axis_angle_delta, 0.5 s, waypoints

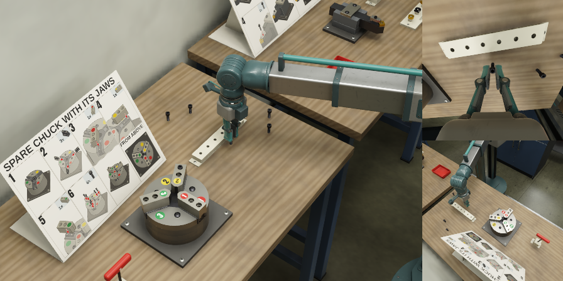R 307 -707 62, 0 0 -100, -99 12 0, 11. Base. Camera 1376 56 1390, -55 -43 -72, -61 79 -1

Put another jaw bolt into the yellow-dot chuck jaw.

position: 11.7 0.9 7.7; rotation: 0.00 0.00 -1.00 35.7; gripper: 0.0
